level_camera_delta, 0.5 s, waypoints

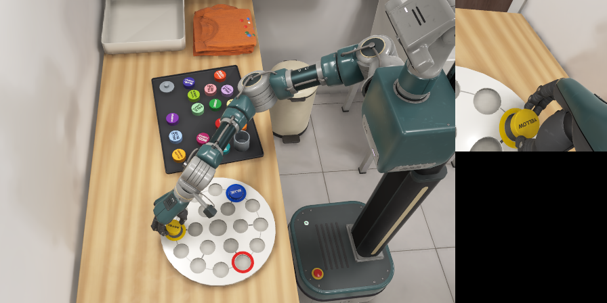R -168 1185 500, 0 100 0, -87 0 -49, 38, tips 15 20 124, 24 73 125, 6 72 125, -10 43 56, -22 42 51. Base. Camera 1232, -1 84 54, 100 1 0

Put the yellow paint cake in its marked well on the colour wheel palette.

R502520499500500500485t501515497i499493498m500494499r500499501l500500500
